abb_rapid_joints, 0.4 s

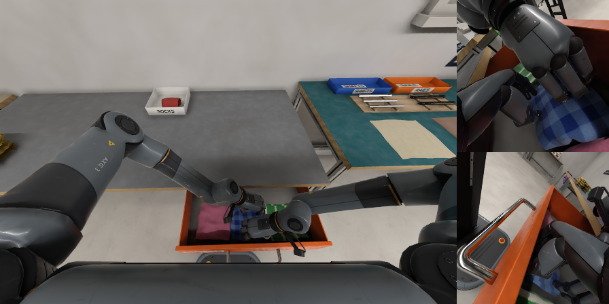R joints 57 69 -114 117 -99 8 138, 236 -106 694, 0 0 -100, 0 100 0, 35, tips 17 21 123, 26 72 124, 6 73 124, -15 73 121. L joints 79 26 -127 100 -15 -10 90, 329 -100 690, 1 -1 -100, 0 100 -1, 34, tips 17 -22 123, 26 -73 125, 6 -72 124, -15 -73 121. Torso joints 627. Base. Head 0 52. Camera 125 0 1374, 62 0 -79, 0 -100 0
T_ROB_R: MoveAbsJ [57.1,68.7,-114.4,117.4,-98.5,8.3,137.9], vmax, fine, tool0;
T_ROB_R: g_MoveTo 34.7;
T_ROB_R: Set_thumb [16.9,21.2,123.4];
T_ROB_R: Set_index [25.8,72.1,124.4];
T_ROB_R: Set_middle [5.6,72.7,124.4];
T_ROB_R: Set_ring [-14.9,73.1,120.7];
T_ROB_L: MoveAbsJ [78.6,25.7,-126.6,99.6,-14.6,-9.9,89.8], vmax, fine, tool0;
T_ROB_L: g_MoveTo 34.4;
T_ROB_L: Set_thumb [16.8,-21.5,123.2];
T_ROB_L: Set_index [25.9,-72.5,124.7];
T_ROB_L: Set_middle [5.6,-72.3,124.4];
T_ROB_L: Set_ring [-14.9,-73.1,121.3];
Set_torso [626.6];
Set_base [0.0,0.0,0.0];
Set_head [-0.1,52.0];

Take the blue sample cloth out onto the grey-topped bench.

T_ROB_R: MoveAbsJ [56.8,68.2,-114.5,116.8,-98.2,8.0,137.5], vmax, fine, tool0;
T_ROB_R: g_MoveTo 34.5;
T_ROB_R: Set_thumb [17.0,21.4,123.4];
T_ROB_R: Set_index [25.7,71.4,124.8];
T_ROB_R: Set_middle [5.6,72.8,124.4];
T_ROB_R: Set_ring [-14.8,73.2,120.7];
T_ROB_L: MoveAbsJ [77.8,25.5,-126.4,98.8,-14.8,-9.8,89.5], vmax, fine, tool0;
T_ROB_L: g_MoveTo 34.5;
T_ROB_L: Set_thumb [17.0,-22.2,123.6];
T_ROB_L: Set_index [25.7,-72.6,124.7];
T_ROB_L: Set_middle [5.6,-72.2,124.4];
T_ROB_L: Set_ring [-14.8,-73.2,121.3];
Set_base [-0.1,0.0,0.0];
Set_head [0.0,52.0];
